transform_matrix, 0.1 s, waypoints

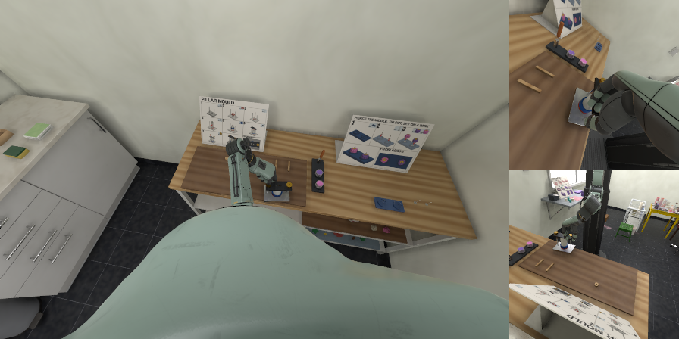R 532 -148 150, 0 -1 -100, -44 -90 1, 22, tips 20 35 149, 30 78 150, 8 75 149, -14 48 80. Camera 98 -13 979, 51 -10 -86, -19 -98 0
matrix: 0.900 -0.435 -0.001 0.532 -0.435 -0.900 -0.013 -0.148 0.004 0.012 -1.000 0.150; gripper: 0.022; thumb: 0.020 0.035 0.149; index: 0.030 0.078 0.150; middle: 0.008 0.075 0.149; ring: -0.014 0.048 0.080

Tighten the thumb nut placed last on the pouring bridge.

matrix: 0.902 -0.431 0.001 0.529 -0.431 -0.902 -0.010 -0.147 0.005 0.009 -1.000 0.148; gripper: 0.034; thumb: 0.020 0.030 0.149; index: 0.030 0.082 0.150; middle: 0.007 0.086 0.149
